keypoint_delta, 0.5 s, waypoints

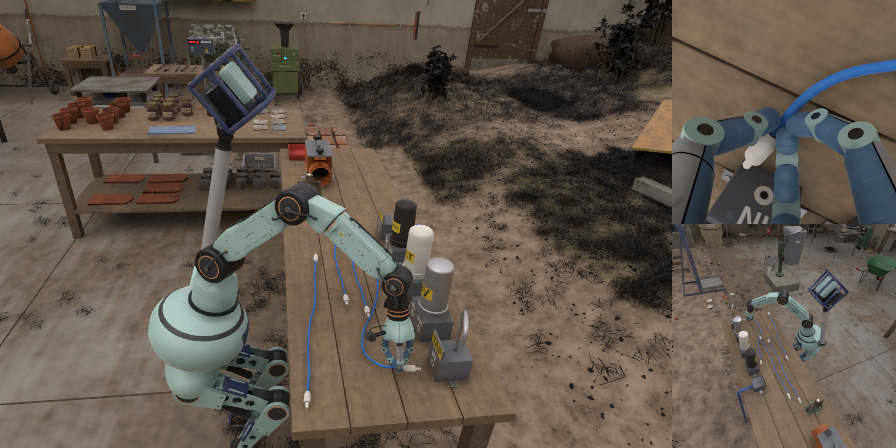R 215 968 900, 9 96 -26, 7 26 96, 3, tips 0 -12 146, 7 7 145, -3 5 147. Base. Camera 1015, 2 50 87, 100 -4 0

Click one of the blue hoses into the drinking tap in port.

R494505518513492482499502504t500519490i480485485m523483480 B500500500
